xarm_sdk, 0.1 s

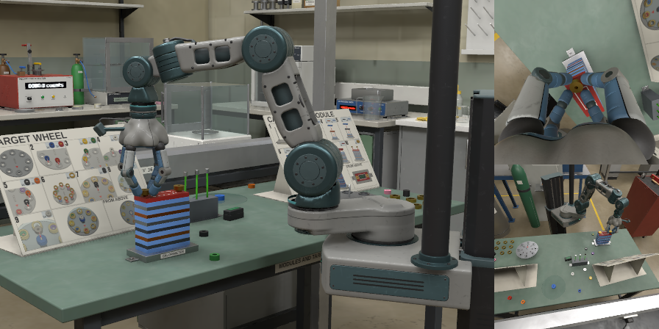R 584 110 1025, 0 0 -100, -22 -97 0, 29, tips 0 -24 157, 24 0 157, 0 24 157, -24 0 157. Base. Camera -112 1550 1342, 30 -94 -16, -95 -30 1
arm.set_servo_cartesian([584.2, 109.5, 1024.9, 179.8, -0.2, -13.0])
arm.set_gripper_position(152)
arm.move_thumb(0.0, -23.5, 156.8)
arm.move_index(23.6, 0.0, 156.9)
arm.move_middle(0.0, 24.1, 157.5)
arm.move_ring(-24.2, 0.0, 157.2)
base.move(0.0, 0.0, 0.0)

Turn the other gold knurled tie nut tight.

arm.set_servo_cartesian([584.3, 109.8, 1024.8, 180.3, -0.1, 14.0])
arm.set_gripper_position(161)
arm.move_thumb(0.0, -24.7, 157.6)
arm.move_index(24.3, 0.0, 157.6)
arm.move_middle(0.0, 24.3, 157.4)
arm.move_ring(-24.0, 0.0, 157.2)
base.move(0.2, 0.0, 0.0)
